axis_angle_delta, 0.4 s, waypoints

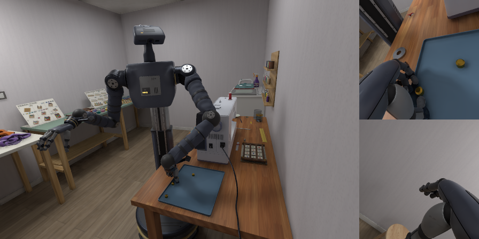R 449 -410 303, 52 -11 -85, 83 -17 53, 96, tips 15 -12 123, 21 106 124, 4 106 125, -13 107 122, -28 104 102. L 302 133 3, -4 16 -99, 98 19 -1, 15, tips 17 -26 106, 17 -68 107, 6 -44 74, -10 -40 66, -22 -39 60. Base. Camera 1161 228 644, -95 -6 -30, -4 100 -7

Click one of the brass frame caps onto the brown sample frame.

right position: 0.0 0.0 0.0; thumb: 0.0 0.0 0.0; index: 0.0 0.0 0.0; middle: 0.0 0.0 0.0; ring: 0.0 0.0 0.0; little: 0.0 0.0 0.0
left position: 0.1 0.0 -0.2; rotation: 0.24 -0.95 0.20 0.4; gripper: 0.0; thumb: 0.2 -2.2 -0.9; index: 0.3 2.0 -0.9; middle: 0.0 0.0 -0.3; ring: 0.0 0.0 -0.3; little: 0.1 0.0 -0.3
base: 0.0 0.0 0.0
